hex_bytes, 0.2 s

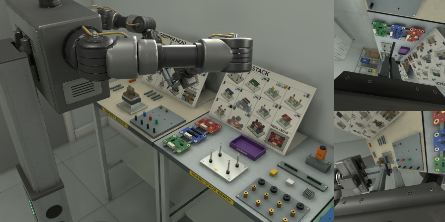R 22 669 1258, -41 71 58, 41 71 -57, 22. L 9 683 1277, 41 71 -58, 81 0 58, 5. Base. Camera 1774, -1 54 84, 100 1 0

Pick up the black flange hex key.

7FD7FA8067FD7F5802CCA800800800800800800FFF800800800
